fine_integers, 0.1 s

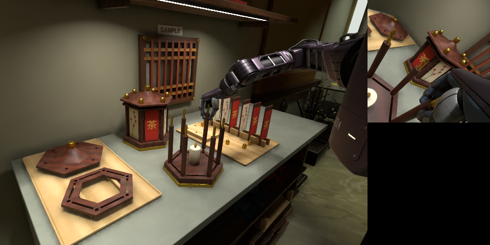R 407 -331 181, 5 -2 -100, 96 -26 5, 8, tips 13 27 104, 20 48 105, 4 48 105, -9 36 47, -18 36 43. Base. Camera 293 394 446, 25 -89 -37, -96 -29 6
40739,-33141,18129,24589,18836,445,779,1257,2742,10399,1974,4773,10519,430,4789,10540,-888,3611,4696,-1847,3553,4289,0,0,0

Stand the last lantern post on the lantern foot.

40646,-33243,17936,24499,18775,396,0,1464,4214,9923,1782,3876,10152,438,4153,10204,-906,3628,4661,-1816,3558,4302,-11,0,3
